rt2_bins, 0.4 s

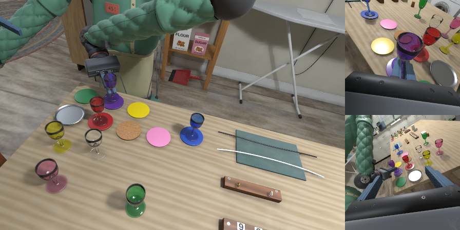R 606 -233 206, 20 93 -29, 93 -28 -23, 110. L 564 42 53, 73 46 -50, 53 -85 -1, 7. Camera 1097 213 519, -70 8 -71, -4 99 14

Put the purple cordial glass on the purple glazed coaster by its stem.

0 128 128 128 128 128 128 0 128 129 115 128 128 128 147
